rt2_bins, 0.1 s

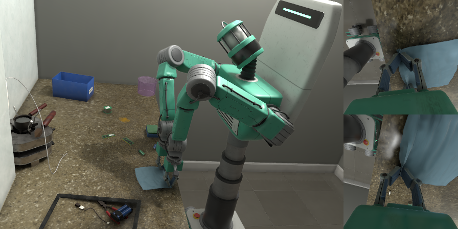R 374 15 11, 0 0 -100, 99 12 0, 4. L 361 136 11, 0 0 -100, 99 11 0, 3. Base. Camera 721 1218 916, -25 -86 -44, -97 22 13

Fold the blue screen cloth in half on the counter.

0 132 129 136 128 129 128 255 133 129 136 128 128 128 255 128 128 128
